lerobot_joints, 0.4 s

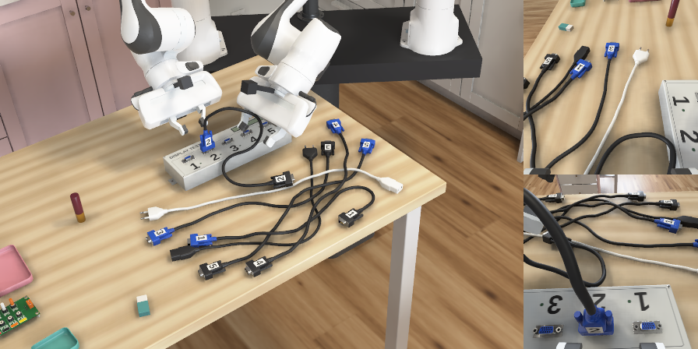R joints -29 24 34 122 123 20 -153, 673 -299 902, 69 46 -56, 55 -83 -1, 38. L joints 25 56 20 76 25 -3 -52, 758 -147 933, 55 -59 -59, -77 -63 -9, 80. Camera 2045 -56 1852, -78 -5 -63, -2 100 -6
{"right_j1.pos": -28.8, "right_j2.pos": 24.4, "right_j3.pos": 34.1, "right_j4.pos": 122.5, "right_j5.pos": 122.6, "right_j6.pos": 20.0, "right_j7.pos": -152.8, "right_grip.pos": 47, "left_j1.pos": 24.8, "left_j2.pos": 56.2, "left_j3.pos": 19.9, "left_j4.pos": 75.8, "left_j5.pos": 25.5, "left_j6.pos": -3.0, "left_j7.pos": -51.6, "left_grip.pos": 100}

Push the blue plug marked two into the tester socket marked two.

{"right_j1.pos": -33.3, "right_j2.pos": 21.3, "right_j3.pos": 35.7, "right_j4.pos": 120.4, "right_j5.pos": 99.4, "right_j6.pos": 13.3, "right_j7.pos": -124.5, "right_grip.pos": 82, "left_j1.pos": 19.6, "left_j2.pos": 46.5, "left_j3.pos": 19.9, "left_j4.pos": 83.4, "left_j5.pos": 22.5, "left_j6.pos": 8.4, "left_j7.pos": -63.7, "left_grip.pos": 100}
